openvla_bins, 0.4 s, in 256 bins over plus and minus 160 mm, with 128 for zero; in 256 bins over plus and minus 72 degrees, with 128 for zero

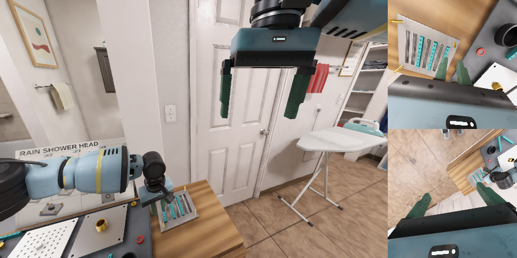R 117 -33 238, 0 93 37, -100 -1 3, 110. L -134 310 496, -1 93 37, -85 19 -49, 23. Base. Camera 543, 0 -93 -36

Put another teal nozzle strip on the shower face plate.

128 128 128 128 128 128 255 66 149 74 128 113 122 53 128 128 128
